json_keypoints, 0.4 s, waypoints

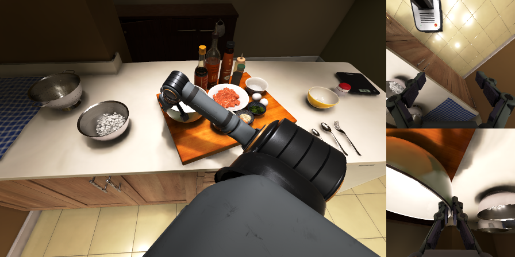R 519 -342 150, 51 -14 -85, 17 98 -6, 6. L 403 337 379, 0 0 -100, 0 100 0, 106. Camera 106 -56 639, 41 -45 -79, -74 -67 0
{"right": {"points": [458.7, -325.3, 252.4, 517.1, -354.8, 150.9, 521.6, -329.1, 149.4]}, "left": {"points": [403.7, 336.9, 499.1, 403.3, 400.1, 379.2, 403.4, 274.1, 379.0]}}

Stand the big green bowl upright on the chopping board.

{"right": {"points": [455.7, -325.4, 225.2, 512.6, -355.5, 123.5, 516.2, -335.5, 121.6]}, "left": {"points": [402.1, 336.9, 499.6, 402.0, 400.0, 379.7, 402.0, 274.0, 379.6]}}
